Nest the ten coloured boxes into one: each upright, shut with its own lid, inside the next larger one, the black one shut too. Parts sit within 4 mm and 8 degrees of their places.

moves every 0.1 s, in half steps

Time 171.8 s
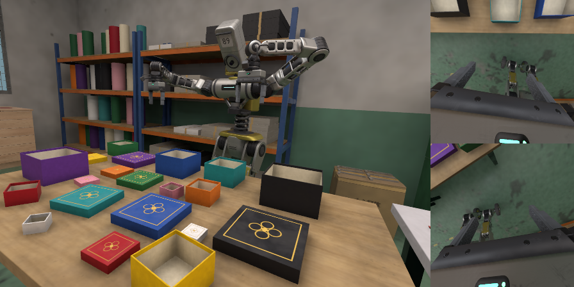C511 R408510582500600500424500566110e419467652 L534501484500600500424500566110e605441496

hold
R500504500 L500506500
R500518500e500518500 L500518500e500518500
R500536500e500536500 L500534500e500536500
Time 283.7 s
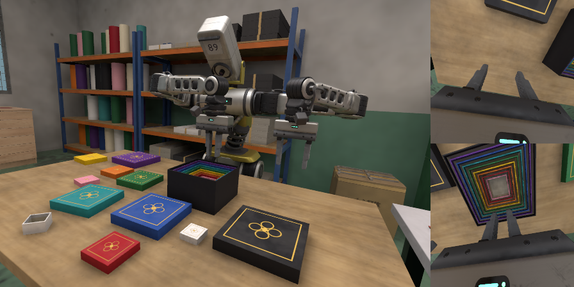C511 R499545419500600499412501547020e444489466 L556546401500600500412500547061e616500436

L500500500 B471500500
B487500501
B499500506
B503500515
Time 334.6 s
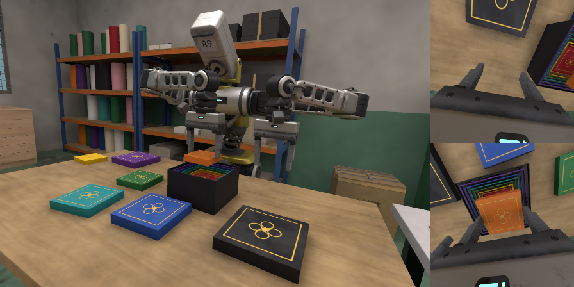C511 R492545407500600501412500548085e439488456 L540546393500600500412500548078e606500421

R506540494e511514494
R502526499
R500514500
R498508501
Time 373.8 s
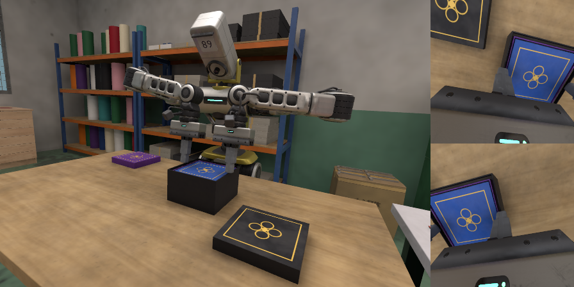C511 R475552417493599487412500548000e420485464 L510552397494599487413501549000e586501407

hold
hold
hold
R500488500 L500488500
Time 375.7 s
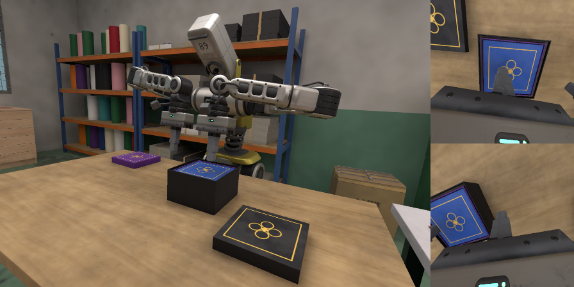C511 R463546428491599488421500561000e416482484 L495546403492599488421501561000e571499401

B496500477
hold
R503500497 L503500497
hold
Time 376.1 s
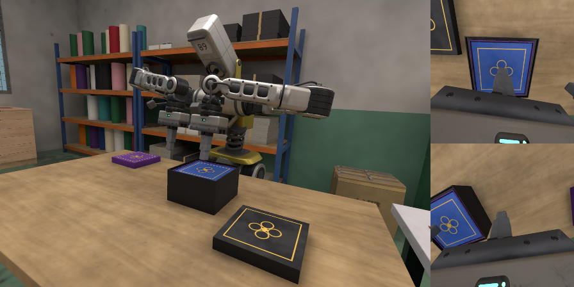C511 R460546430491599488423500564000e416482489 L491546404492599488424501565000e567499399

R500500500 L500500500
hold
hold
R498500501 L498500501
R492502509 L494496508
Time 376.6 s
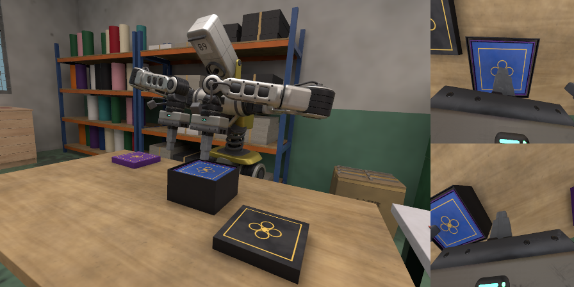C511 R460546430491599488423500564000e416482489 L491546404491599488424501565000e567499399

R480504522502498499500 L485492520
R459508542 L466496541502498499500
R442512559503496497500 L449504561503496497500
R431516570503496497500 L438512575503494497500
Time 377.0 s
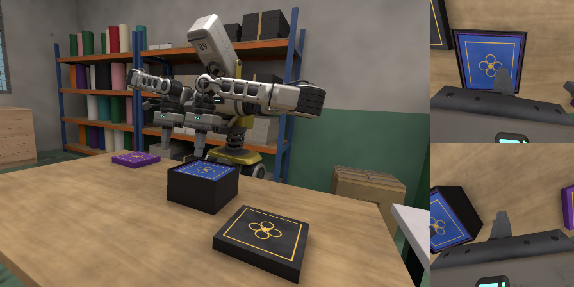C511 R452547439492599489422501562000e408483497 L485545412492599489423501563000e557499398

R425516576503496497500 L433516582503494497500
R423516580504496499500 L431518583506494498500e394502505
R422516581506494498500 L431518583506494498500e394502513
R423518580506494498500 L431516583504494499500e394506520
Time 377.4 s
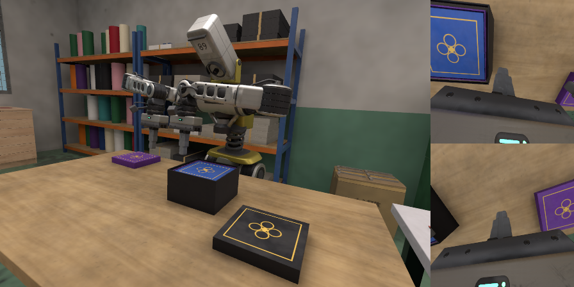C511 R436551455494599491420501560000e395486517 L470549430495600492420501560000e535500398

R423518580505496496500 L431518586504496499500e397508529
R423516580503496497500 L430518585504496499500e400508536
R423516580504494499500 L431518583504494499500e402506545
R423516580506494498500 L431518583504494499500e406508552
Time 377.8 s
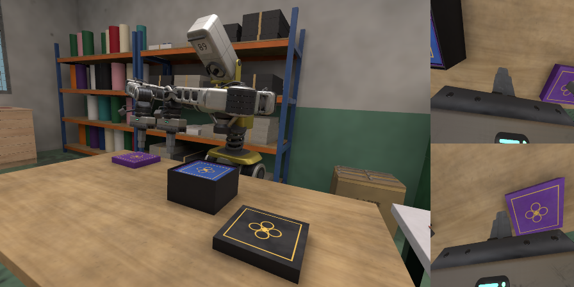C511 R419554473497600494417501556000e390490540 L455553448497600495417501556000e513501406

R423516580506496498500e502518605 L431518583504496499500
R423518580504496499500e511512598 L431518583504496499500
R423518580504496499500 L431518583504494499500
R423518577504496499500 L434522581504494499500
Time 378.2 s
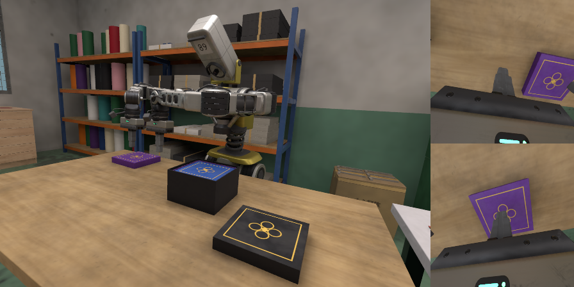C511 R403558490499600497416501554000e392494562 L441557466499600497415501553000e495504420

R427518574504494499500 L438522575504496499500
R442520561504496499500 L452524561
R459518545504498499500 L465524542501498502500
R473514527503498500500 L480520522501498502500
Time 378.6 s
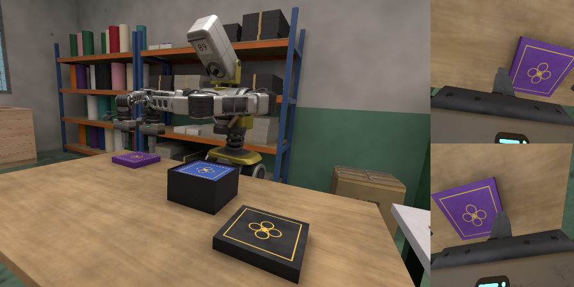C511 R390562503500600499414501551000e396498575 L430562480500600499414501551000e485507433

R484510516 L491514511
R492508506 L495510504
R498506501 L497506500
R500504500 L499504498
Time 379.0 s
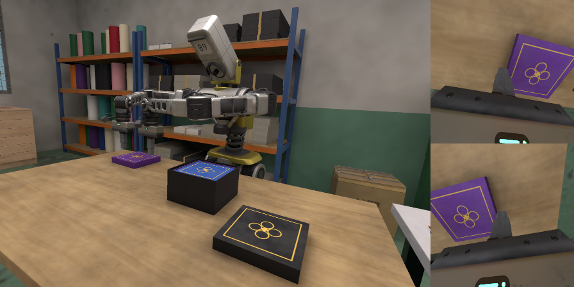C511 R388564505500600500414500551000e397499576 L428564481500600500414500551000e484508435

hold
hold
L500500500
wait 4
L499500498
hold
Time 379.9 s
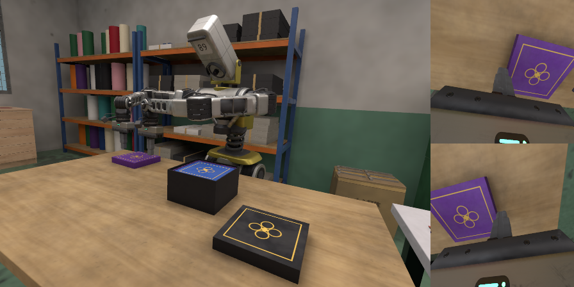C511 R388564505500600500414500551000e397499576 L428564481500600500414500551000e484508435

hold
hold
R500510500 L500510500
R500520500 L500520500
R500526500 L500526500
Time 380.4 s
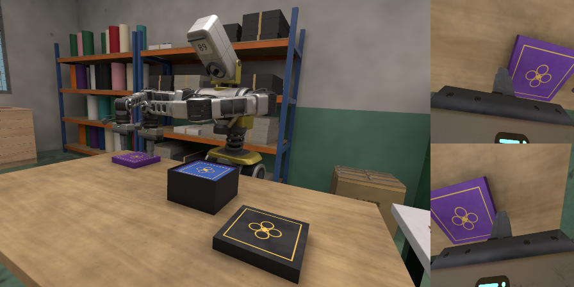C511 R388567505500600500414500551000e397499576 L428567481500600500414500551000e484509435

R500526500 L503526500
R502520499 L503520500
R499514498 L500514500
R499508498 L499508498
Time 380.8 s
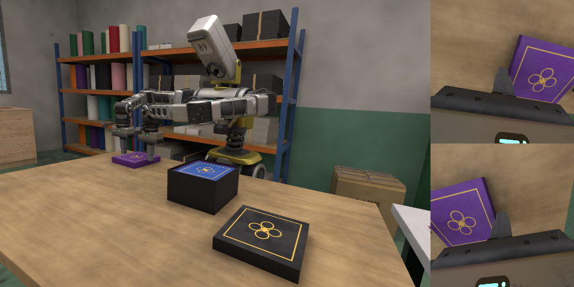C511 R388571505500600500414500551000e396500575 L428571481500600500414500551000e484512435

R500506500 L498506501
R504502499 L497502503
R507502496 L494500505
R509500495 L491500505
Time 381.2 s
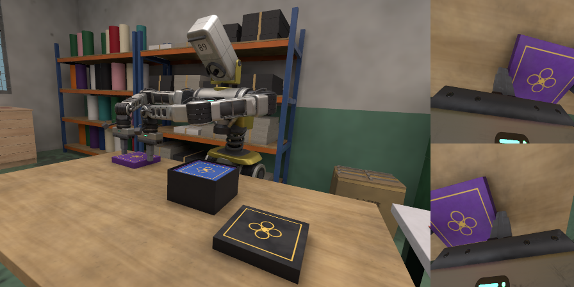C511 R389571504500600500414500551000e396500575 L427571482500600500414500551000e484512436

R509500495 L491500505
hold
R502498499 L498498501
R503488497 L500488500
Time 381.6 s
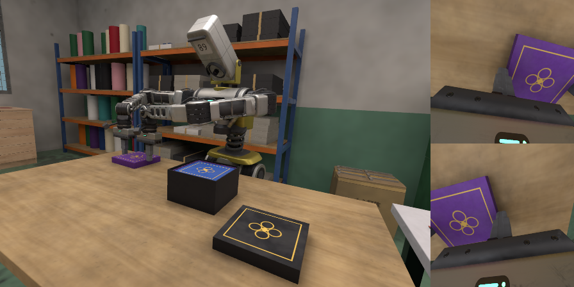C511 R390571504500600500414500551000e396500574 L427571482500600500414500551000e483512438

R508474494 L502472496
R520456481 L516456482500498500500
R536446462e488478471 L534446466e523470455
R553448445499498498500 L550448448e538470437
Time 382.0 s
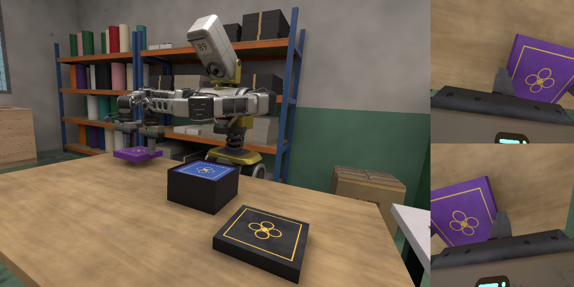C511 R395562499499600500414499551000e395498571 L432562477501600499413501550000e486508432

R564456433 L560454437e554474424
R570464428e481476417 L567464431
R573468426 L570468428
R575468422 L574468426
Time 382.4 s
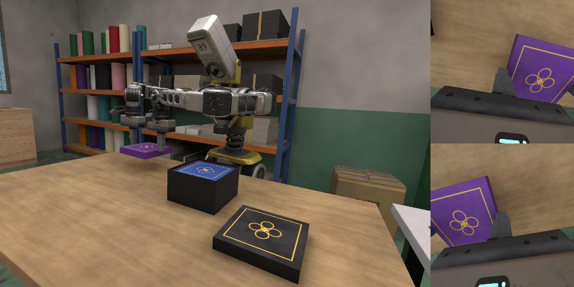C511 R409554484499600500413499550000e391492555 L447554462500600499413501550000e499503416

R577474423500498497500 L576472426
R575474422 L573472426500498500500
R577474423 L573472426
R577474423e519474401 L573472426
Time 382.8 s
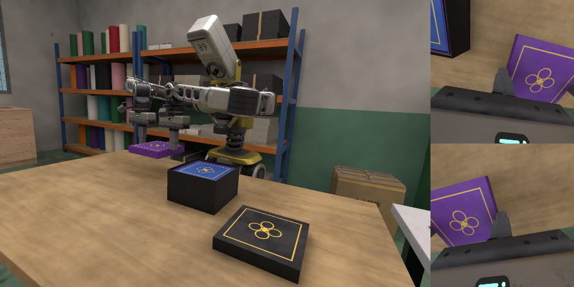C511 R425549467500600501413500549000e391487533 L463549446500600499413501549000e517501404

R575472422e529472400 L573472426
R575472422497498500500e536476405 L573472426
R575474422e542482407 L573472426
R575474422 L573472426501498502500
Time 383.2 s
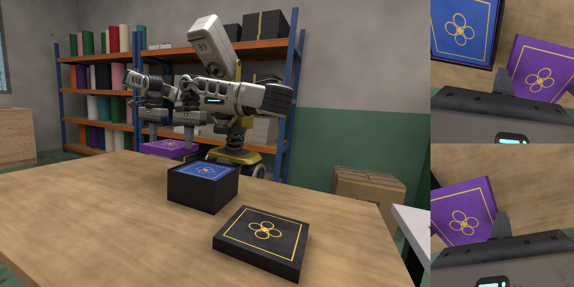C511 R441543451499600501413499549000e399482512 L478543430500600499413501549000e539499398

R575472422 L575472424
R574472423 L573472426
R574472423 L573474426
R574476423499498498500 L573476426500498500500
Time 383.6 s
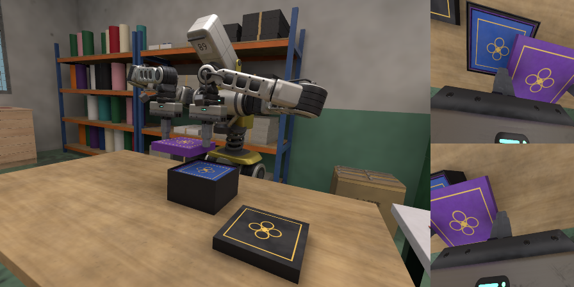C511 R457537435500600501413499549000e412479494 L494538413500600500412500548000e561498398

R574480423 L575480427
R571494423 L570492428
R566508429 L564506433
R547524448 L548524452
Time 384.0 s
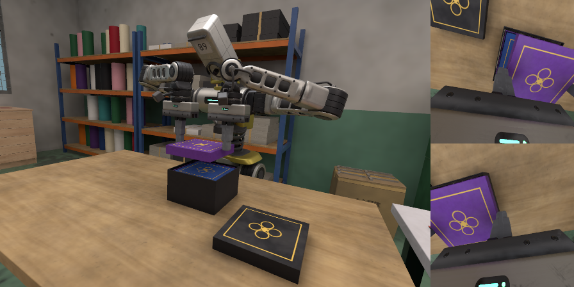C511 R472537420500600501412499548000e429481480 L509537399500600500412500548000e577499403

R527534467 L528534471500500500500
R510530484e514510491 L511532488
R502522493 L502522496
R500512497 L500512500
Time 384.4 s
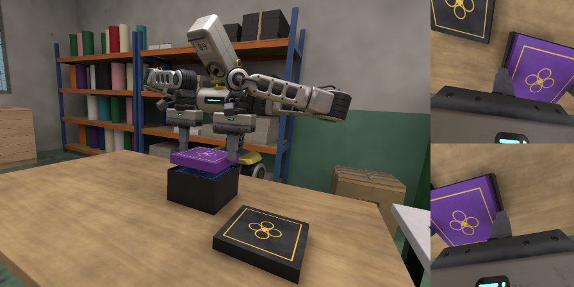C511 R474542417500600501412500548000e434484477 L511543396501600500412501548000e582501405

R499508498 L498508501
R497504500
L497502503
hold
R497500497
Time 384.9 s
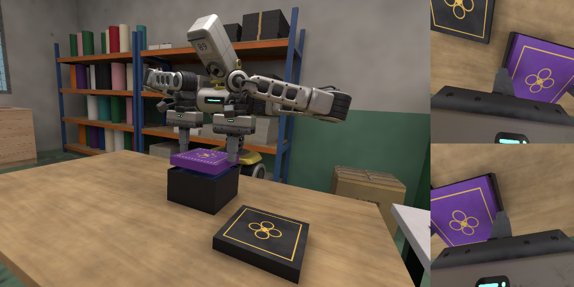C511 R474544417500600501412500548000e434484477 L511544396501600499412501548000e582501405

hold
hold
hold
R497510500499498498500 L498510504
R497520500 L499520506502498499500
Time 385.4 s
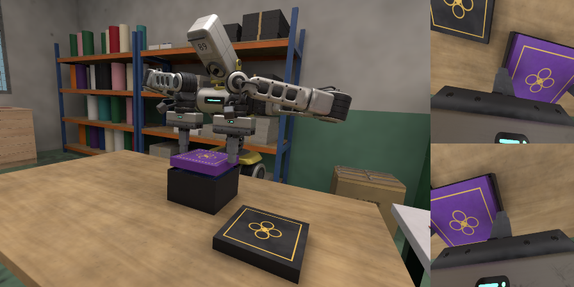C511 R474545417500600500412500547000e434485476 L512545396501600500412501547000e582501405

R497528500499498498500 L498528504
R497530500 L497530503
R497526500 L497526503
R497520497 L498518501
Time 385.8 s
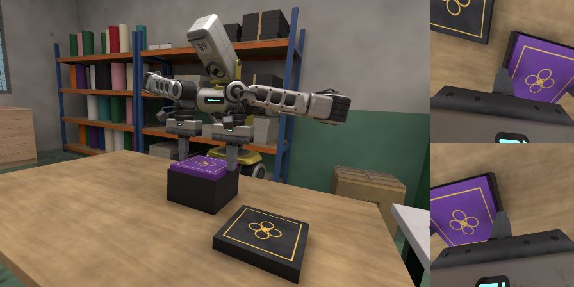C511 R474551417501600500412500547000e433488476 L511551397502600500412502547000e582503405

R497514497 L498512501e503494500
R499508498 L500508503
R496504501 L501504502
R494502502 L502502499
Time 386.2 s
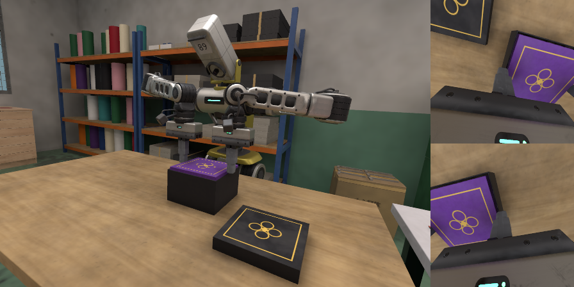C511 R474552417501600500412501547000e433489476 L512552397501600500412501547000e582502405

hold
hold
hold
hold
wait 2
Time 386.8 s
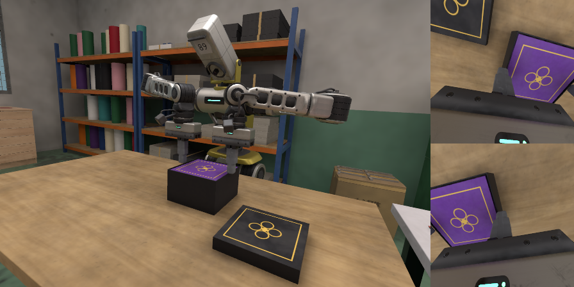C511 R473552417501600500412501547000e432489476 L512552396501600500412501547000e582502405

R500486500 L500488500
R500474500 L499474498
R498468501 L497468500
R498472501 L500472500
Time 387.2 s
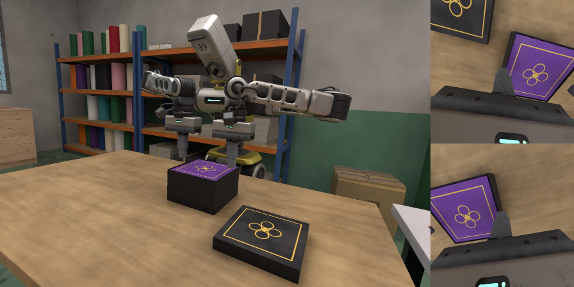C511 R473547418501600500412501547000e432487477 L511547396501600500412501547000e582501405

R500482500 L500482500
hold
hold
R500500500
hold
